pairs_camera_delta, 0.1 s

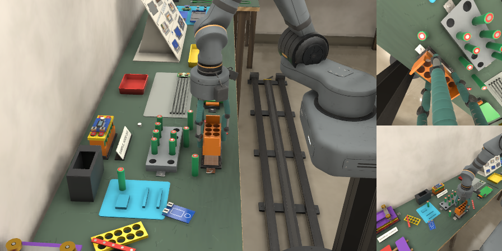R 56 29 1243, 1 85 53, -100 -3 6, 67. Base. Camera 762, 0 -84 -54

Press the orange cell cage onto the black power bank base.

position x=-1 y=+15 z=+12 rotation rx=+0.1 ry=+0.0 rz=+0.3 grip=-12 | base forward=+0 left=+0 turn_left=+0.0
